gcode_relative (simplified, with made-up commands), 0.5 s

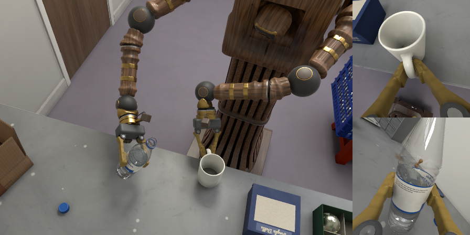R 677 -262 111, 82 57 -12, 55 -70 45, 56. L 526 -67 59, 65 35 -67, 48 -88 0, 6. Camera 1031 -15 888, -58 -20 -79, -39 92 5

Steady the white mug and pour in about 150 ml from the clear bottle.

T1 G91 G1 X-3.8 Y72.4 Z-6.8 A-12.7 B-0.3 C15.2 S54.1
T2 G91 G1 X0.0 Y0.0 Z0.0 A0.0 B0.0 C0.0 S4.6
